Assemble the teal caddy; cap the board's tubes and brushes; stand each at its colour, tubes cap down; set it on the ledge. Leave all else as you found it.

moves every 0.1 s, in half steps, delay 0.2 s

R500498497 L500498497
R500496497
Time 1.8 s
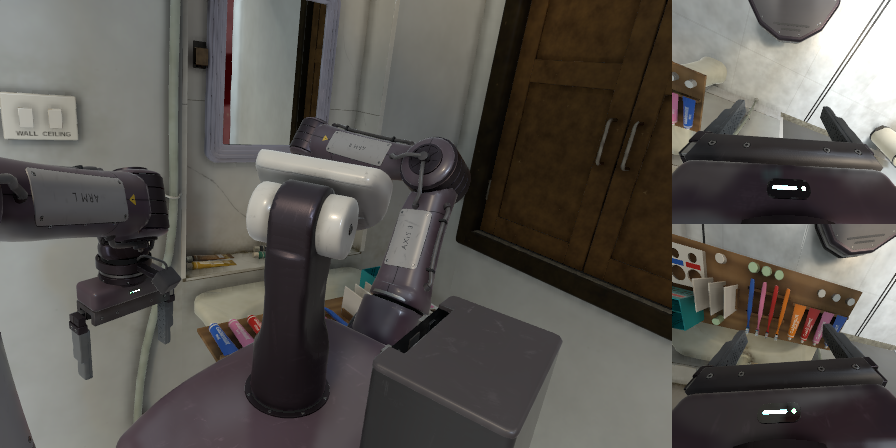C519 R497598488500600500441500419110e540532426 L432607392500600500441500419110e435523309

R500490497e497494502 L500492497e500494503
R500484497e498486504 L500484497e500486503
R500476497e498478504 L500476497e498478504
R500470497e497472502 L500470497e498472504
R500464497e497464502 L500464497e501464504
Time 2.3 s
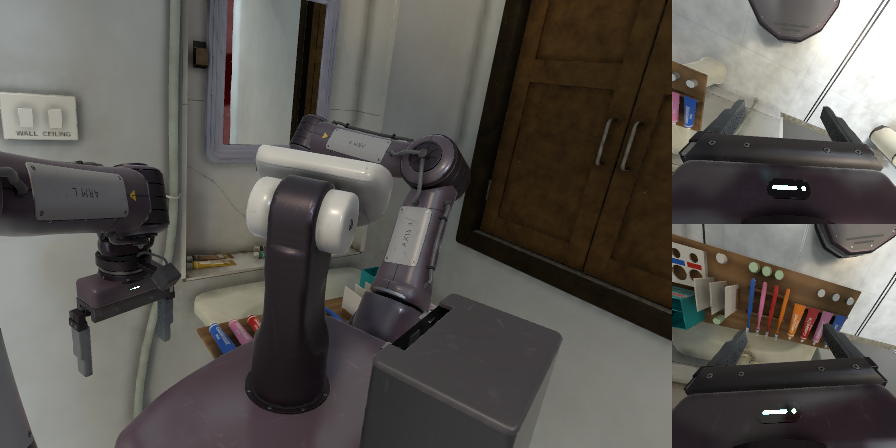C519 R497596489500600500441500419110e540529426 L432605392500600500441500419110e435520309

R500458497e497460502 L500460497e501460504
R500450497e494458502 L500454497e502458503
R500444497e490456500 L500446497e504458502
R499450496e492456499 L500450497e504458502
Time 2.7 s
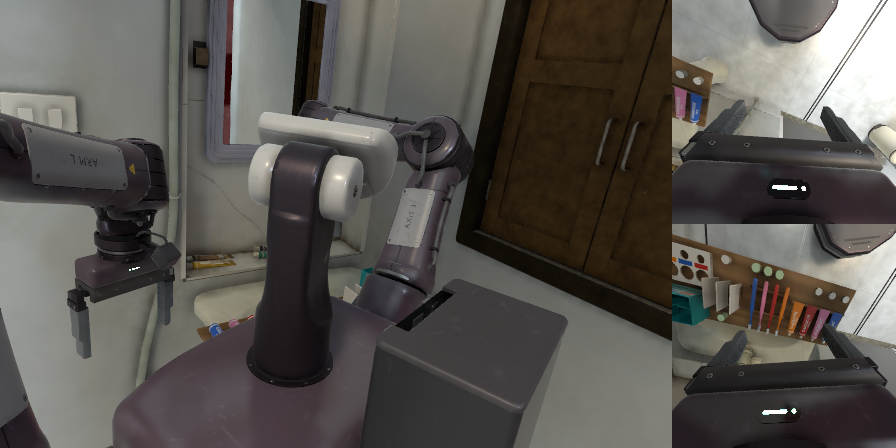C519 R497588489500600500441500419110e540521426 L432596392500600500441500419110e436512309

R499458496e497460502 L500458497e500460503
R500460497e498462504 L500462497e498462504
R502460499e497462502 L500460497e498462504
R502458496e496460501 L500458497e501460504
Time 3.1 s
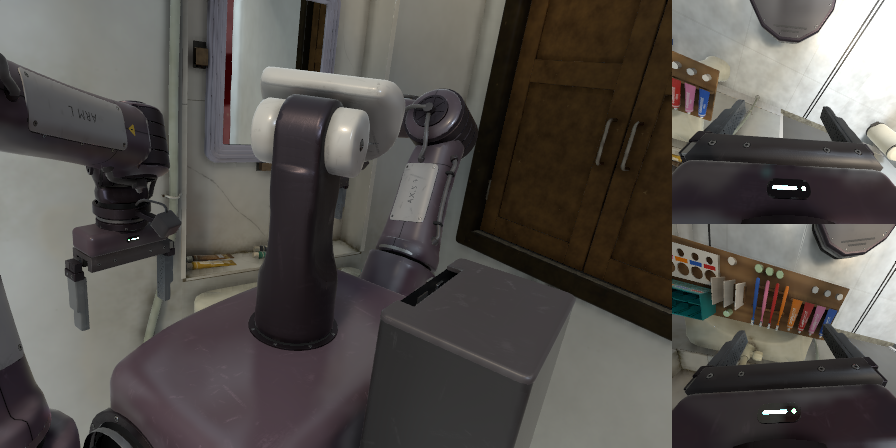C519 R497577488500600500441500419110e539511426 L431586392500600500441500419110e436503309

R502458496e498460504 L500460497e501460504
R500458497e498460504 L500458497e501460504
R500456497e495460504 L500456497e500460503
R500458497e495460504 L500458497e500460503
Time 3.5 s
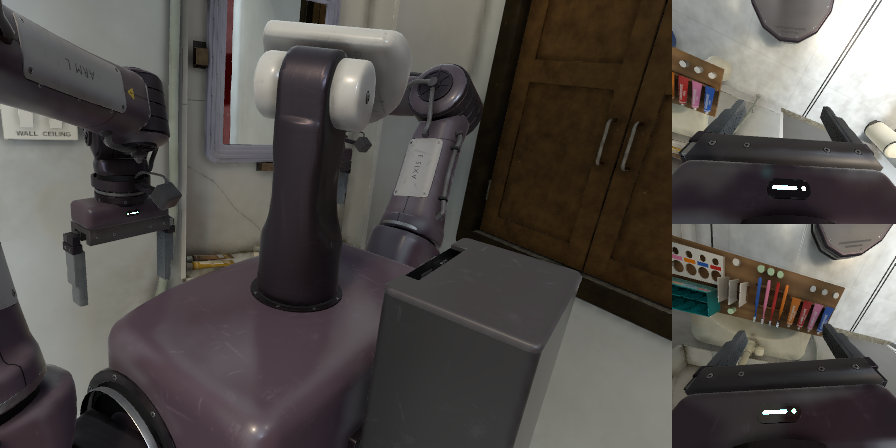C519 R497568488500600500441500419110e540502425 L431577392500600500441500419110e436493309

R499460496e498460504 L500460497e498460504
R499458496e497460502 L501458494e500460503
R500456497e497460502 L502458496e500460503
R500454497e494460502 L500456497e501460504
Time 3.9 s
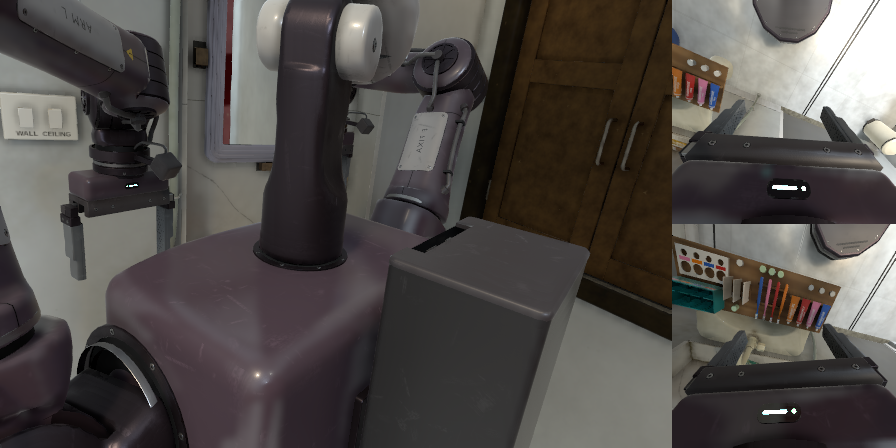C519 R497559488500600500441500419110e539493425 L431568392500600500441500419110e436484308

R500458497e495460504 L500458497e501460504
R500460497e498460504 L500460497e499460506
R502458496e497460502 L500458497e499460506
R502456496e497460502 L500458497e501460504
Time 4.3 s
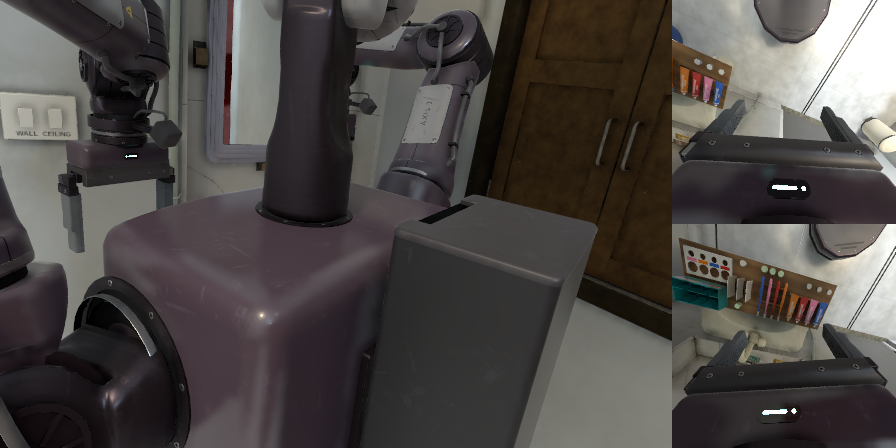C519 R497550489500600500441500419110e539484426 L432558392500600500441500419110e436475309

R500458497e498460504 L499460496e500460503
R499458496e498460504 L499460496e498460504
R499456496e495460504 L500458497e499460506
R500456497e494460502 L500456497e501460504
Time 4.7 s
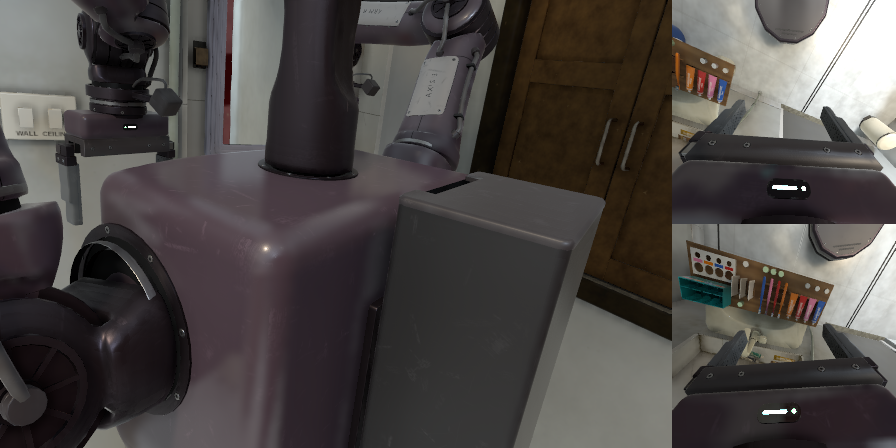C519 R497541489500600500441500419110e540475426 L431549392500600500441500419110e436466309

R500456497e494460502 L502456496e501460504
R502458496e497460502 L502458496e501460504
R502460496e498460504 L500460497e499460506
R500458497e497460502 L499460496e499460506
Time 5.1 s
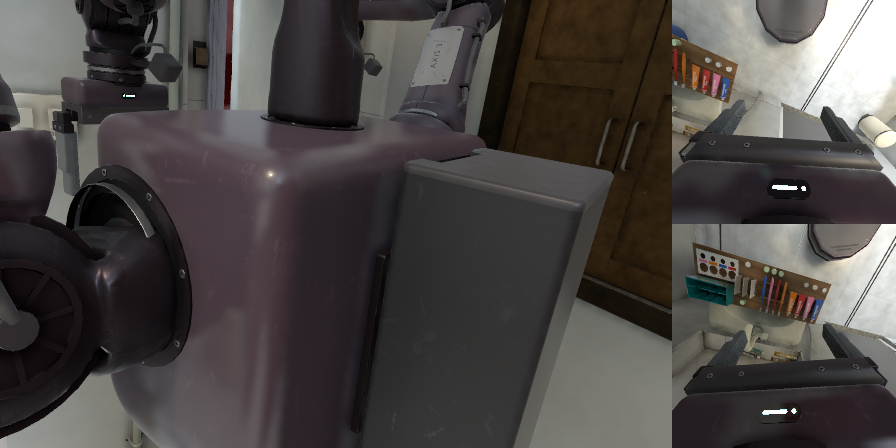C519 R497531489500600500441500419110e539466425 L432540392500600500441500419110e436457308

R499458496e495460504 L500460497e501460504
R499456496e495460504 L500458497e501460504
R502456496e495460504 L502458496e501460504
R502458496e497460502 L502458496e498460504
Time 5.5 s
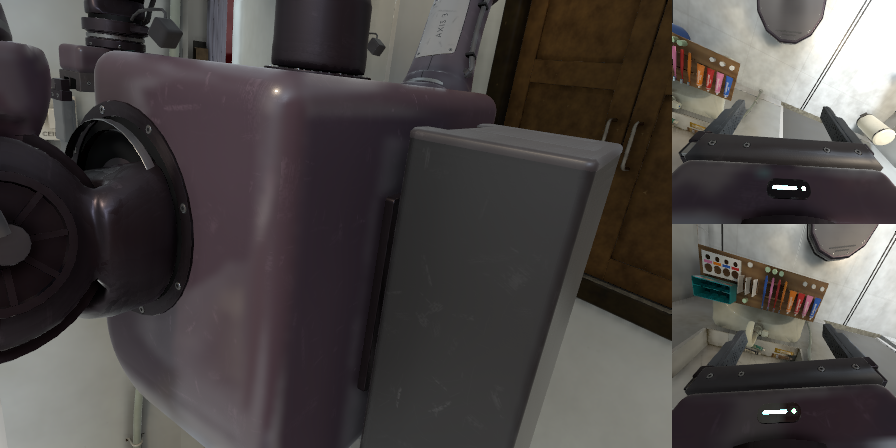C519 R497523489500600500441500419110e539457425 L431531392500600500441500419110e436448309

R499460496e498460504 L499460496e498460504
R499462496e499462506 L499464496e498460507
R500470497e503466508 L500470497e496462508
R500476497e502474506 L500476497e496472508
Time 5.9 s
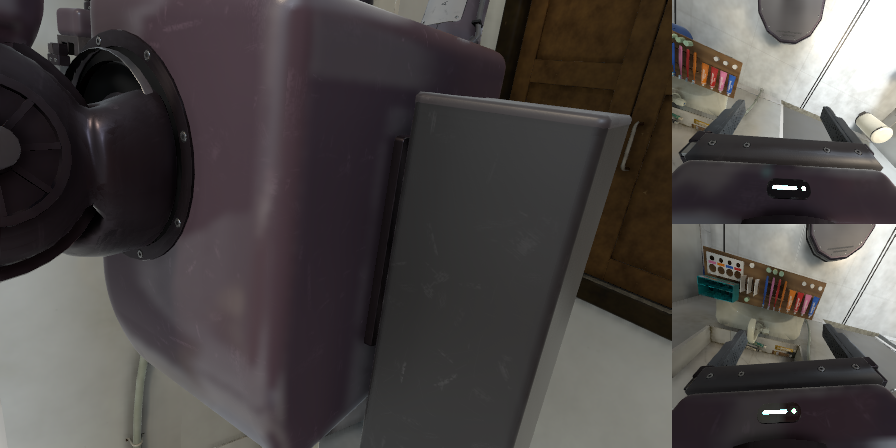C519 R497514489500600500441500419110e540448426 L431522392500600500441500419110e436439309

R502482496e497484502 L500484497e499484506
L502492496e501494504
hold
hold
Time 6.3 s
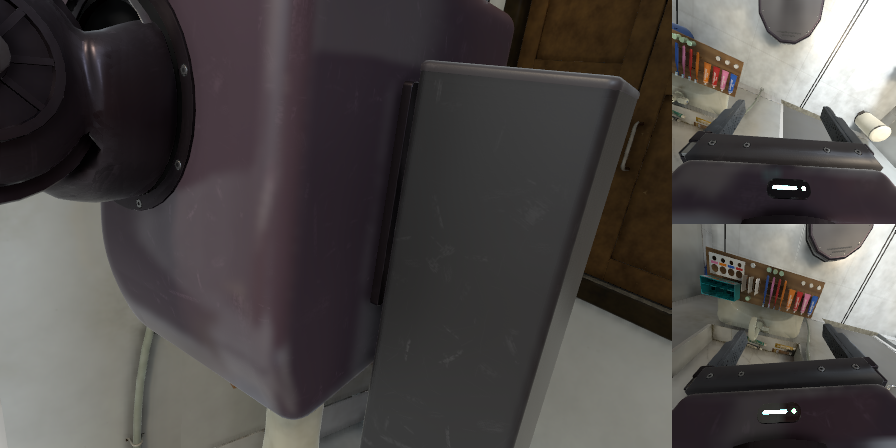C519 R497510489500600500441500419110e541444426 L431518392500600500441500419110e435434309

hold
hold
L499500498502498499500
L497504502503492498500
L498508507505488494500
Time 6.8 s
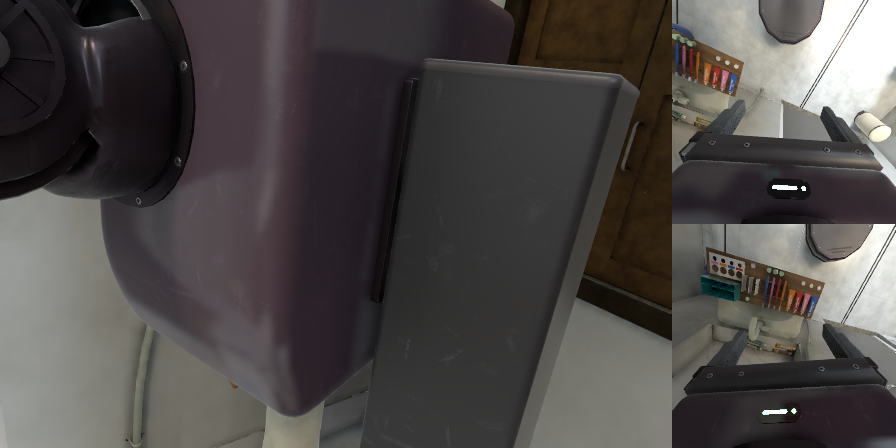C519 R497510489500600500441500419110e541444426 L431518392500600500442500419110e435435309

L495512511507484492500
L493516515508478491500e457520509
L490520517509474488500e446526510
L489524518509468486500e440532509
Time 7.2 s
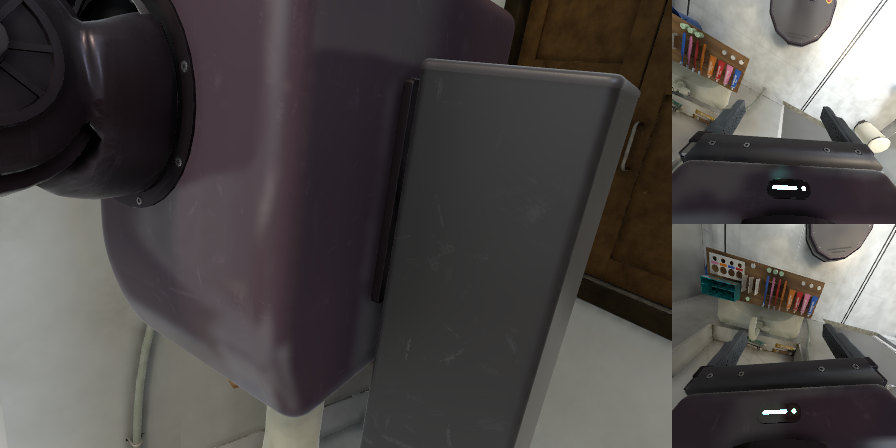C519 R497510489500600500441500419110e541444426 L430521395505600505453507412110e428437309

L485528521510462483500e436538507
L480532520510456483500e432544505
L474536522509452481500e428552503
L469542518506446478500e427562502
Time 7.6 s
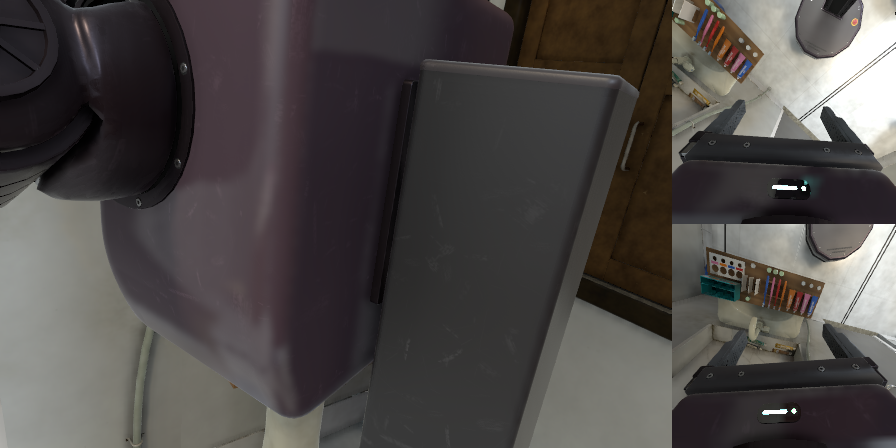C519 R497510489500600500441500419110e541444426 L427528400514598515481518403110e414445310

L462550516505440476500e428570496
L457556512504436475500e430576492
L451564504501434474500e433584487
L446570497497430475500e441588484
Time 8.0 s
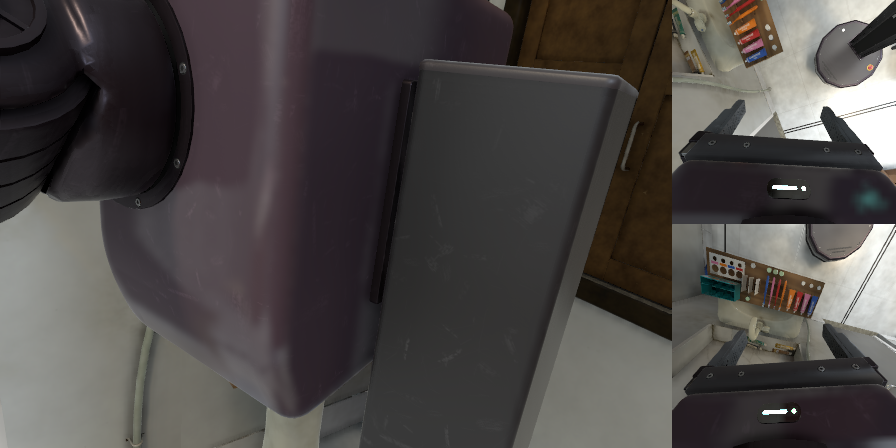C519 R497510489500600500441500419110e541444426 L418539405522594527529521406110e398460308

L441580487492426476500e447594479
L438588476491424477500e454596472
L437596465489424478500e464596467
L437602452485424479500e473592463
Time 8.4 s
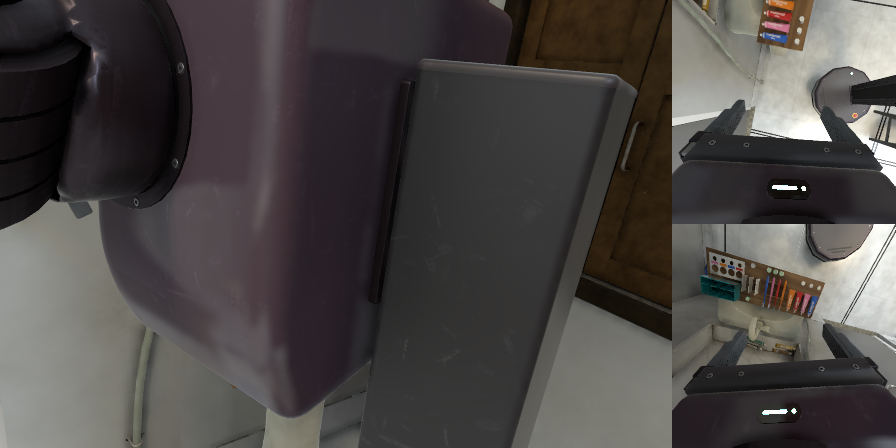C519 R497510489500600500441500419110e541444426 L405557402522591536577506437110e386481302

L439606438483424480500e482588459
L444608424481424484500e489584451
L450608412478428487500e496576454
L457604405477432489500e503572453
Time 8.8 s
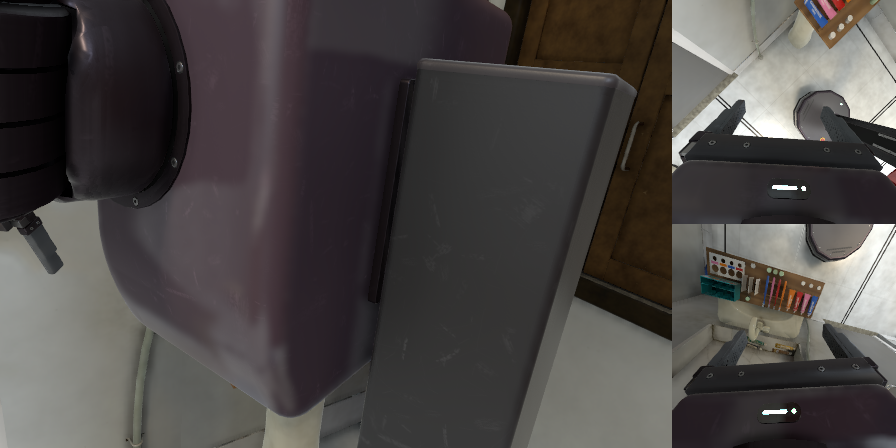C519 R497510489500600500441500419110e541444426 L392581389515593535599488490110e382500292

L464598400477436492500e507560455
R500498497 L470592395476440495500e511552457
L476582396476446498500e514548458
L483572399477452499500e514538462
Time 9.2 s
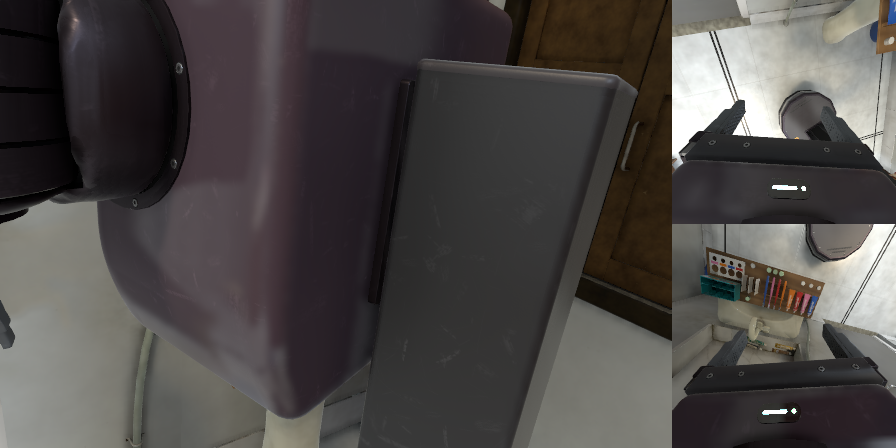C519 R497509488500600500441500419110e541444426 L383603368507597523589484542110e383514281

L489562404480458500500e514528465
L492550412481464501500e513524471
L495540422482470503500e512522476
L498530437487476502500
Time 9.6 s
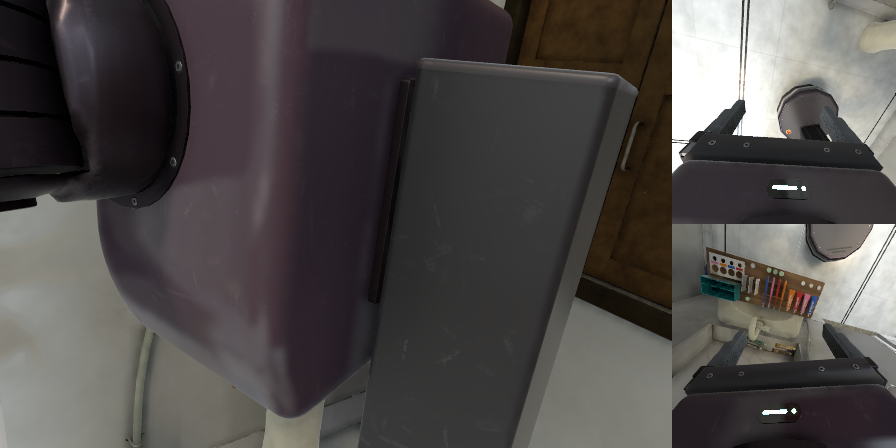C519 R497509488500600500441500419110e541444426 L381617346502600508570492571110e387521272

L499522451490482503500
L500514466494488502500
L501506482
L501502494498498501500
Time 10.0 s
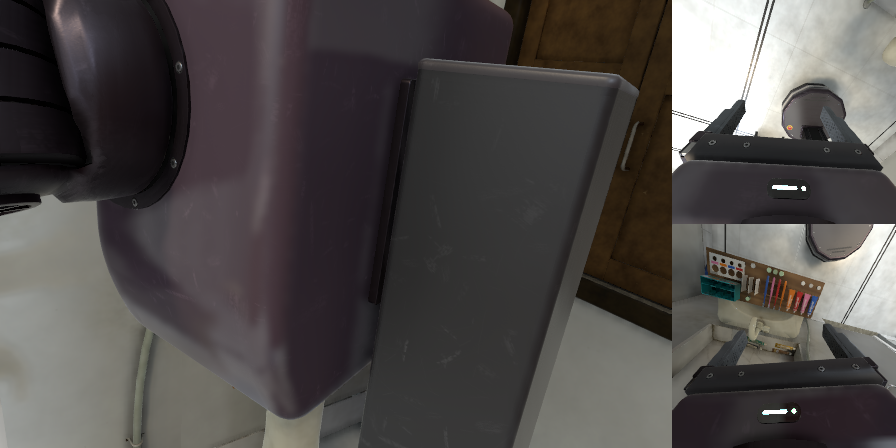C519 R497509488500600500441500419110e541444426 L380623335500600501559499581110e389523268

L502500499498500501500
hold
hold
hold
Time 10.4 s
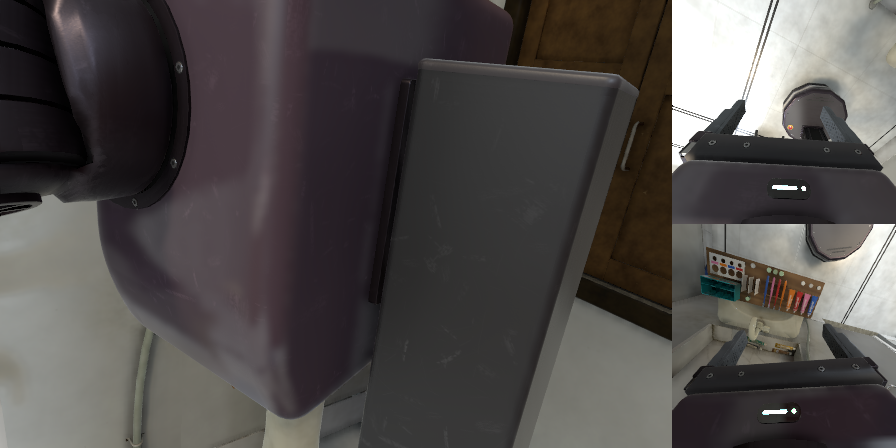C519 R497509489500600500441500419110e541444426 L380623335500600500559500581110e389523268

hold
L502496499
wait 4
R506502498
R513506501498498501500
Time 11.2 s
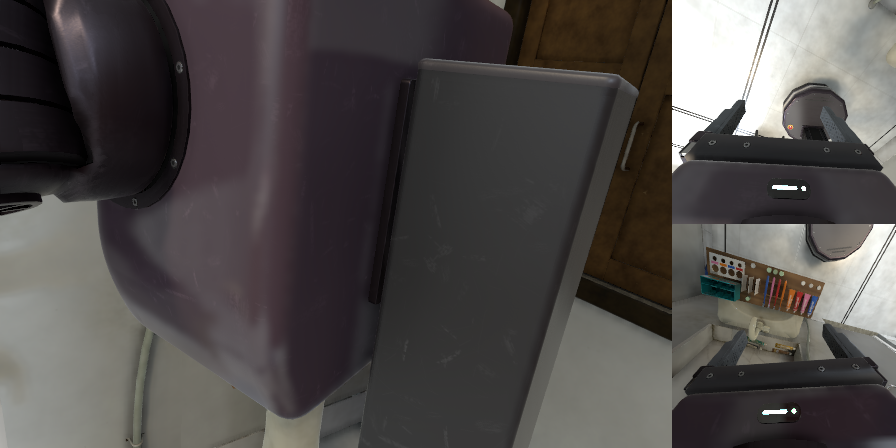C519 R497509488500600500441500419110e541444426 L380623335500600500559500581110e389523268

R520514503498496504500
R529522506498494504500
R538530507497492502500
R539538506494490505500e530526520
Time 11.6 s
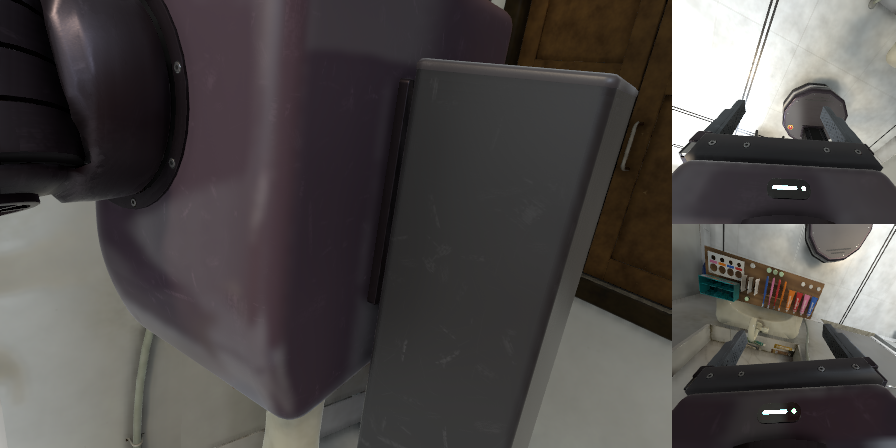C519 R501513490498600498444498417110e544445427 L380623335500600500559500581110e389523268

R542548506493488508500e538536524
R545560504493486508500e542540524
R543570498492482509500e542546524
R540580493490478510500e543552525
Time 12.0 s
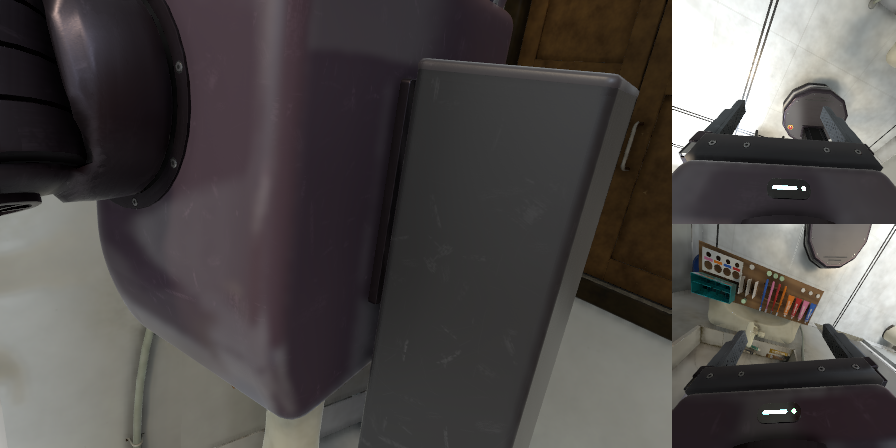C519 R510524492494600493452491413110e553453431 L380623335500600500559500581110e389523268

R532592486490474510500e542560526
R522602479489472513500e539568529
R507610470488468514500e535578531 L500500497
R493616460489462515500e529584533
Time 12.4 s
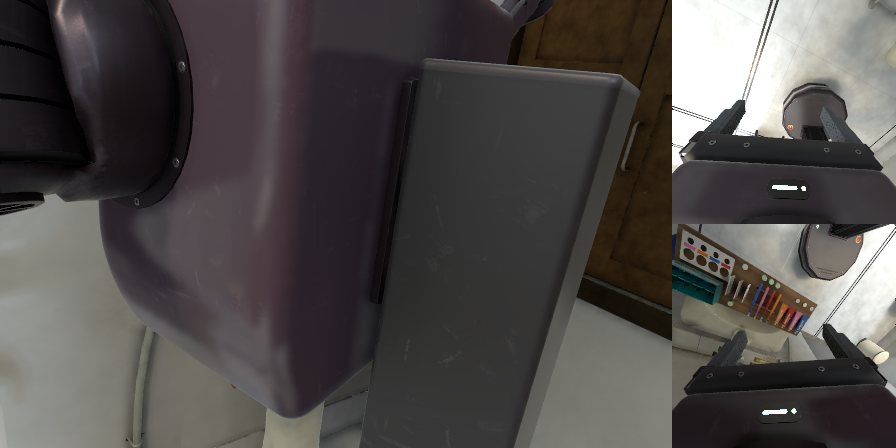C519 R517544489488598483471480407110e563466437 L381623335500600500559500581110e389523268

R480620453490458517500e520592535
R466620443490454517500e510596534
R451618434491450519500e496596535
R437614427493448520500e488600534
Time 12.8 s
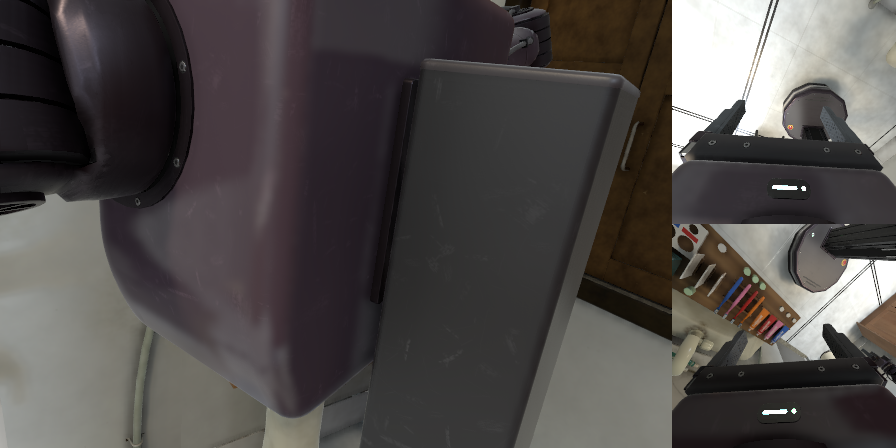C519 R513571480483594469504469405110e568485444 L381623335500600500559500581110e389523268

R426608423494446519500e472604536
R420600418497444520500e460598534
R414594414500440520500e448592534
R409582410501438519500e436586527
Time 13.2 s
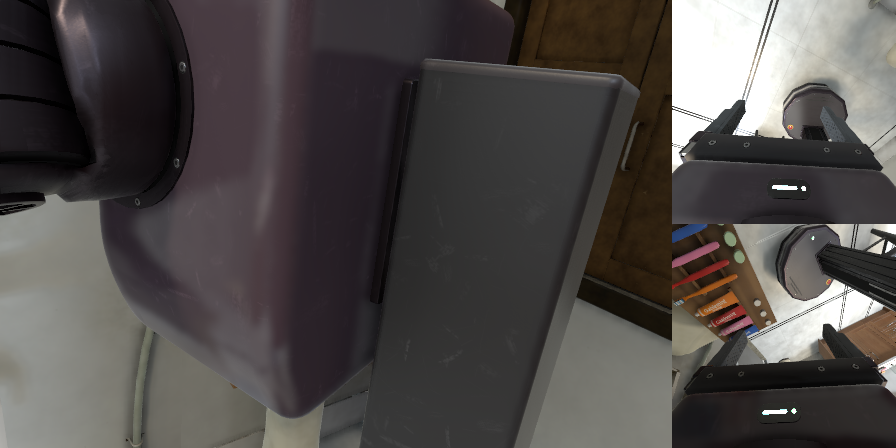C519 R497595463485589457547468418110e563507451 L381623335500600500559500581110e389523268

R404568409505436521500e423578527
R408562406507436520500e417568522
R412550411511434519500e411556518
R416538413513432518500e406544514
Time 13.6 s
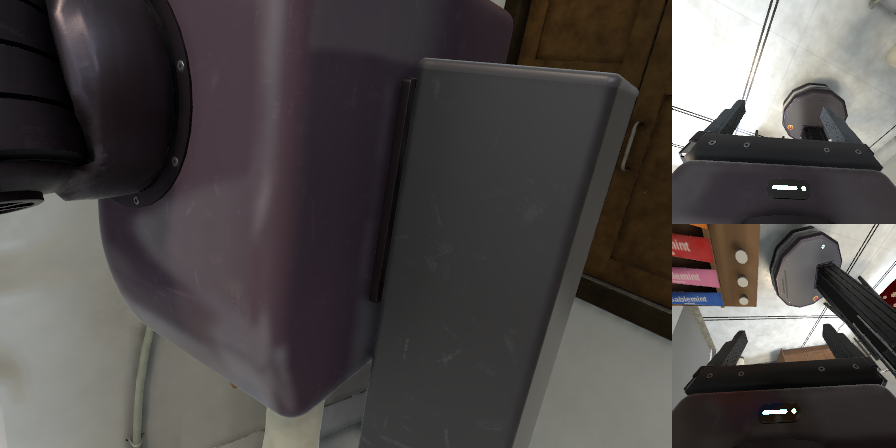C519 R477612443494589454585480450110e547524456 L380623335500600500559500581110e389523268

R421530416514434519500e403534509
R427522425516434518500e404524504
R436516433517436517500e406516500
R443512440517438517500e408508496
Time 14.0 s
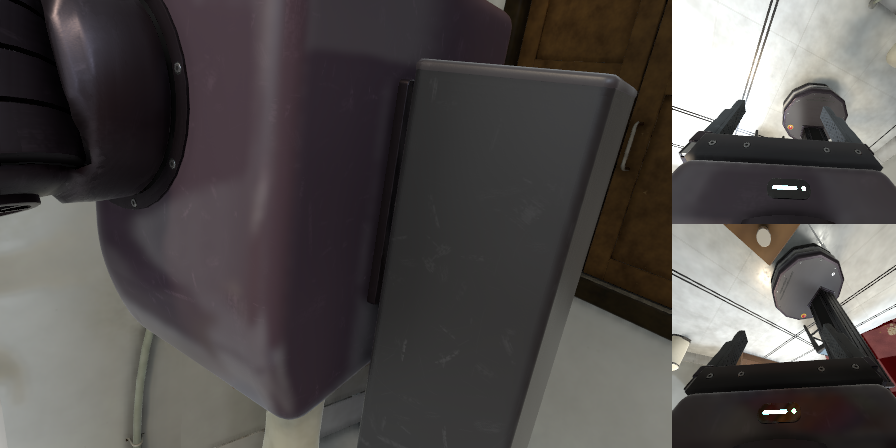C519 R459620425503593463600496499110e526531458 L380623335500600500559500581110e389523268

R449508448519442516500e412502492
R455506456519446513500e418496490
R460502462518448511500e425490488
R466500470518454511500e433488487
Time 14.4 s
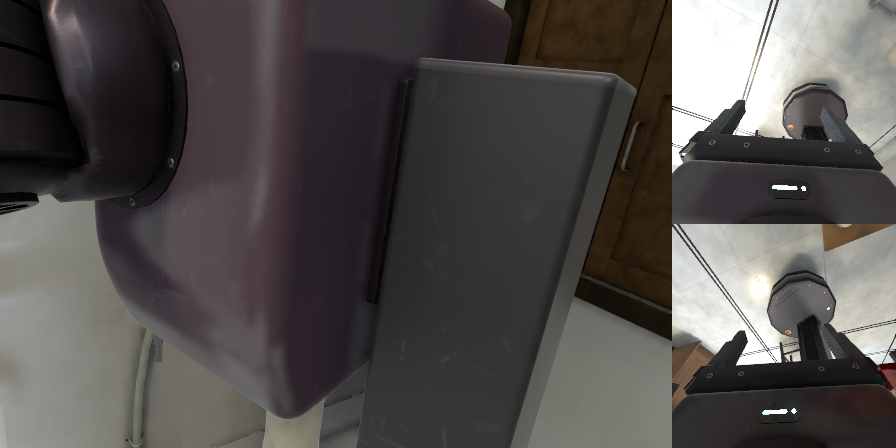C519 R447622413506598479590504543110e507532456 L380623335500600500559500581110e389523268

R472500476517458510500e443488487
R477498479514464509500e451488487
R481496484513470508500e459488488
R486498491511476505500e467490489
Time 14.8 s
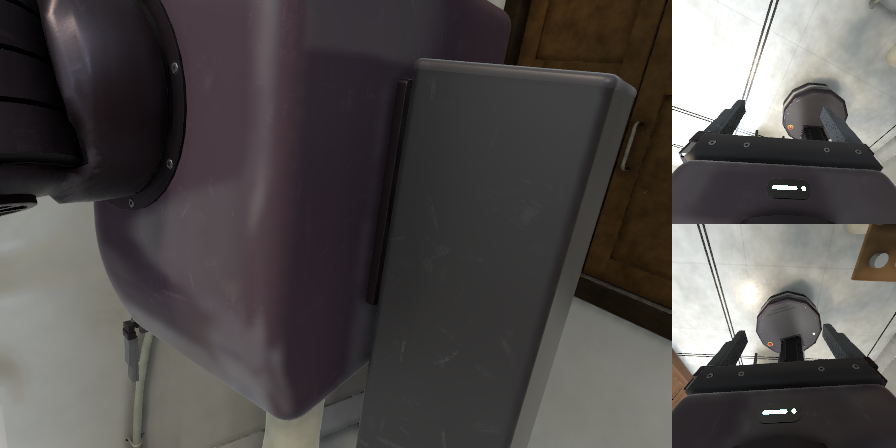C519 R440622407503600493571503571110e495529453 L380623335500600500559500581110e389523268

R490498493508482504500e473490490
R494498495505488504500e482494493
hold
hold
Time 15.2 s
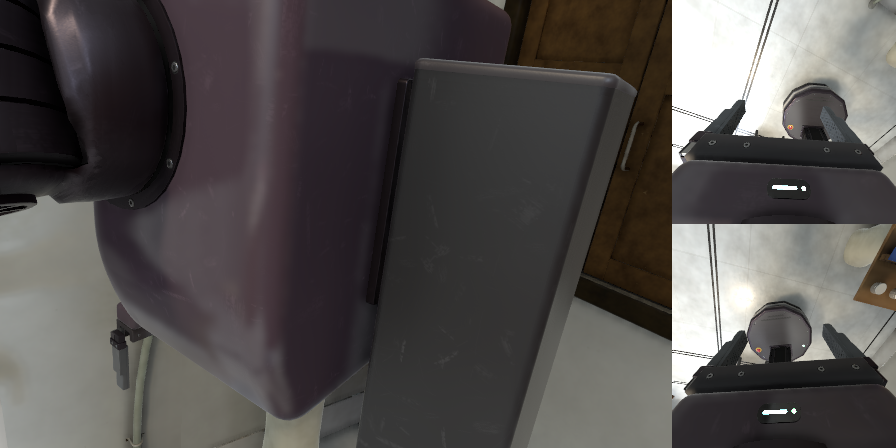C519 R437622405500600500559500580110e489527451 L380623335500600500559500581110e389523268

R503498500500500500500
hold
B500499500
B501494498
B503486495
B505478492
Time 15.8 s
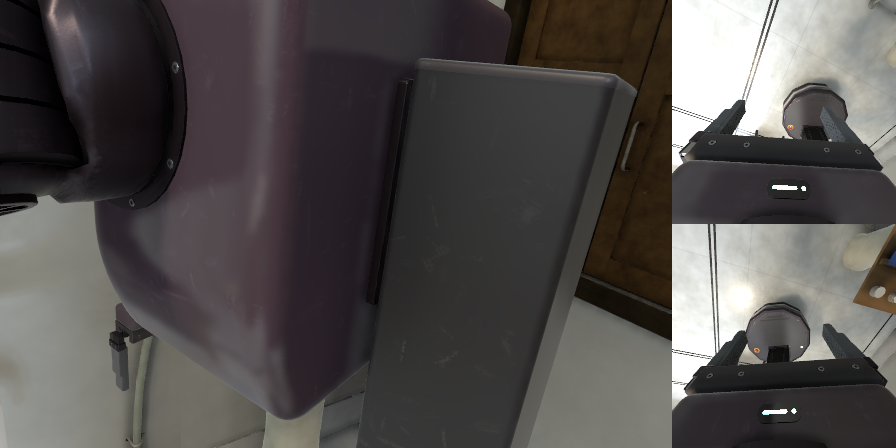C519 R438622405500600500559500581110e490527452 L380623335500600500559500581110e389523269

B506470489
B507463486
R504500502 B508456484
B510450482
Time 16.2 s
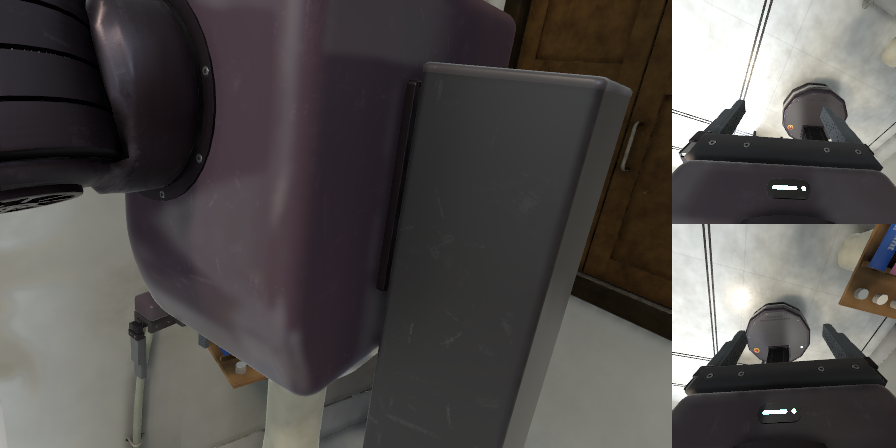C519 R444622417500600500561500579110e499527464 L385623348500600500561500579110e393523285

B510445481
B511441479
B512438477
B512434476
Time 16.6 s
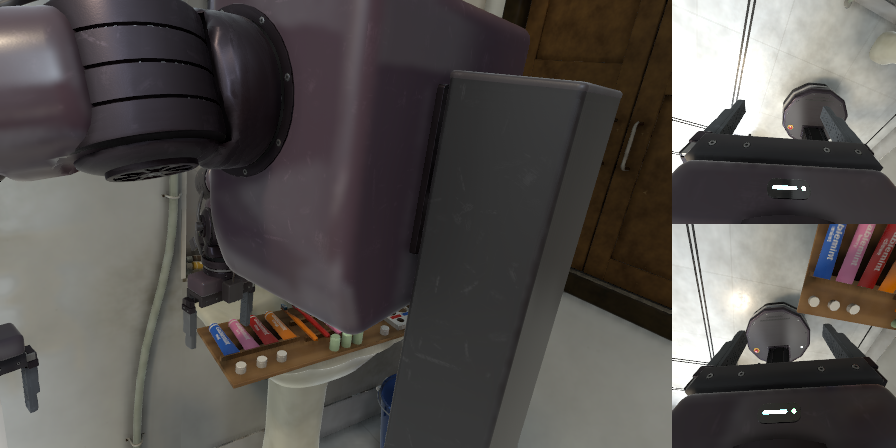C519 R459622442500600500566500576110e518527486 L396623376500600500565500576110e401523313

B512432476
B512432476
B513432475
B512434476
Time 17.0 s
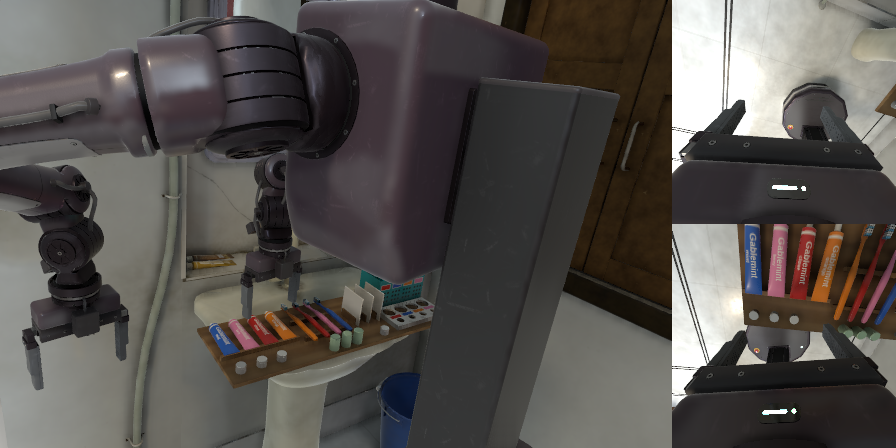C519 R481622471500600500571500570110e542527512 L413623411500600500571500571110e413523348

B512435477
B511438478
B511442479
B510448481
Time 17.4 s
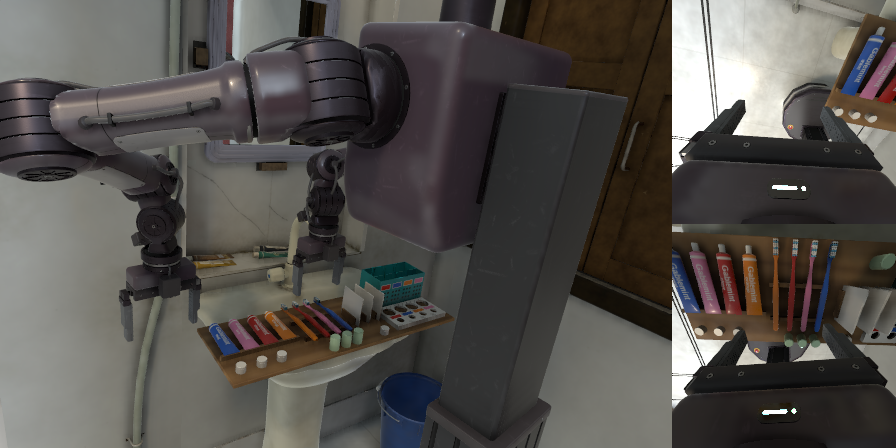C519 R504622499500600500576500565110e568527535 L433623444500600500576500565110e428523381

B509453483
B508459485
B507466487
B505473490
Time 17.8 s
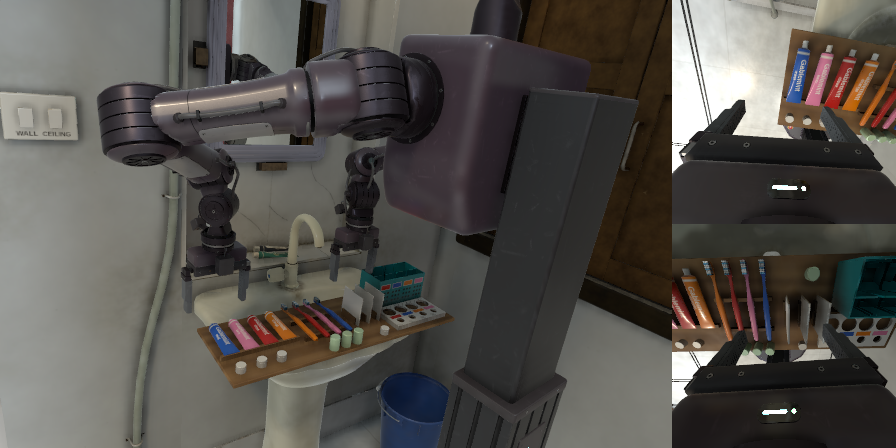C519 R524622520500600499580500561110e588527550 L449623469500600500579500561110e440523404

B504481493
B502489496
hold
hold
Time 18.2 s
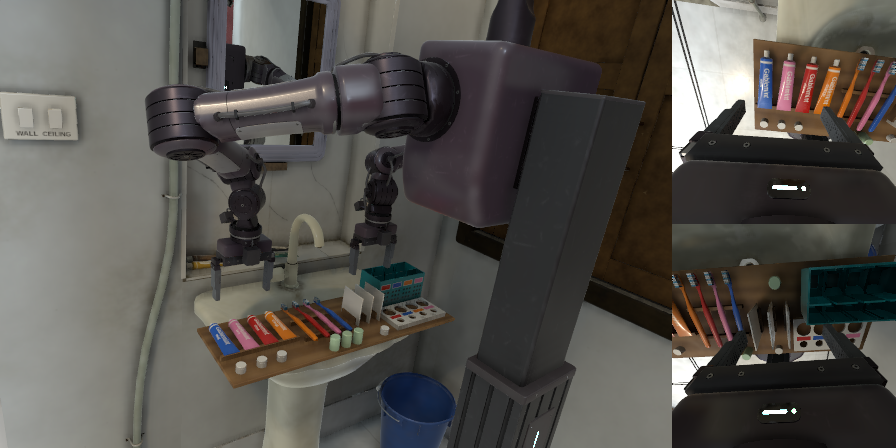C519 R534622530500600499581500558110e597527557 L458623480500600500581501558110e445523414

hold
hold
hold
hold
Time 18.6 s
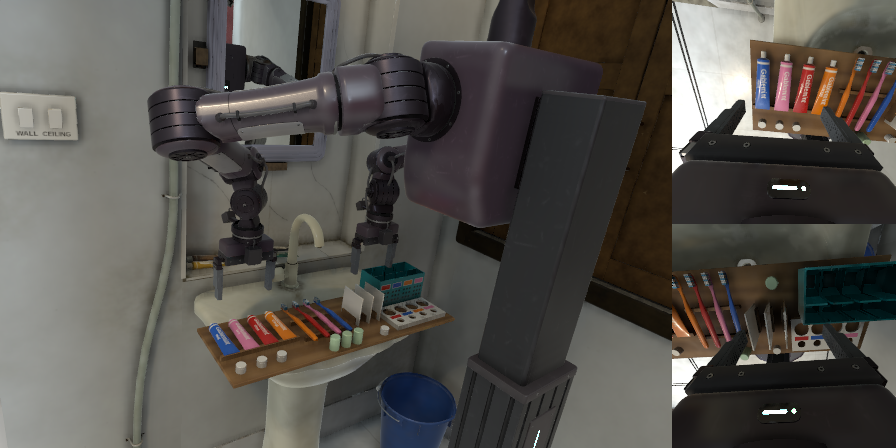C519 R534622529500600500581500558110e597527557 L457623480500600500581500558110e445523414

hold
hold
hold
hold
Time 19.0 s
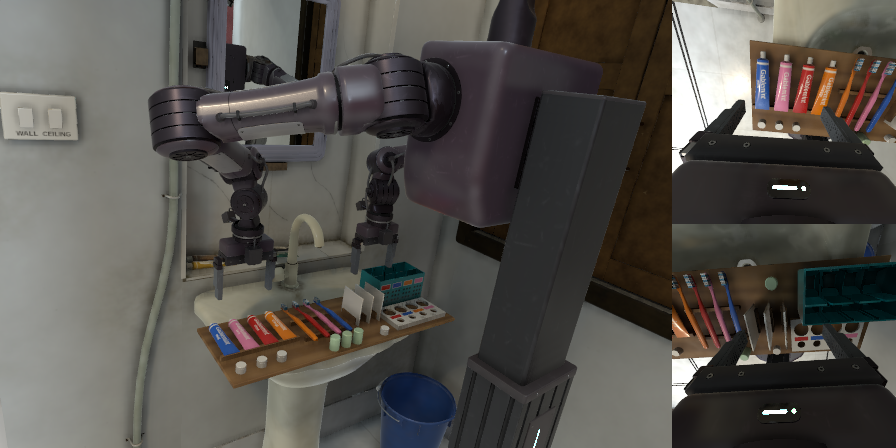C519 R534622530500600500581500558110e597527557 L458623480500600500581500558110e445523414

hold
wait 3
R503498500500500500460 L503498500500500500460
R503498500500500500460 L503498500500500500460
R503500500500500500460 L502498499500500500460
